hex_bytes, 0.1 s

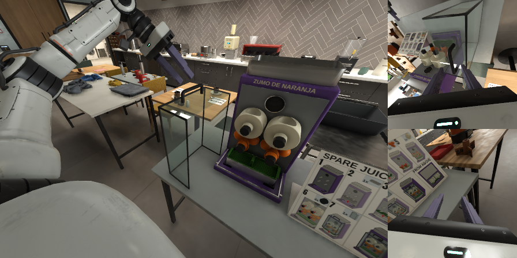R 501 552 -72, 82 53 21, -4 43 -90, 56. L -35 141 525, 62 78 9, -66 46 59, 56. Base. Head 40 36. Camera 622, 0 59 81, 100 0 0

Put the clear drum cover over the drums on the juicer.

8008008008008008008F280380780480F8018028FF800800800800800
